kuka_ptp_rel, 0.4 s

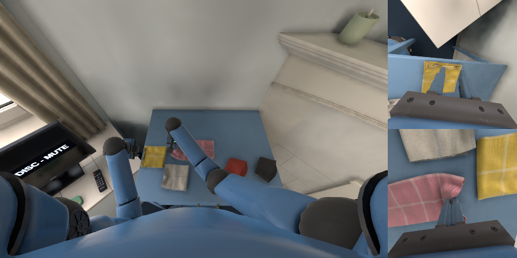R joints -37 26 73 1 -98 38, 489 100 220, 0 2 -100, 1 100 2, 5. L joints 19 -7 123 6 -97 -107, 435 314 272, 35 1 -94, 94 1 35, 34. Torso joints 679. Base. Head 0 56. Camera 101 0 987, 56 0 -83, 0 -100 0

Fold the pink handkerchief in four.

R: PTP_REL {A1 1.57, A2 -1.72, A3 4.35, A4 1.91, A5 -1.30, A6 -1.19}
R: GRIP(6.6)
L: PTP_REL {A1 -0.10, A2 -0.05, A3 0.09, A4 -0.06, A5 -0.01, A6 0.08}
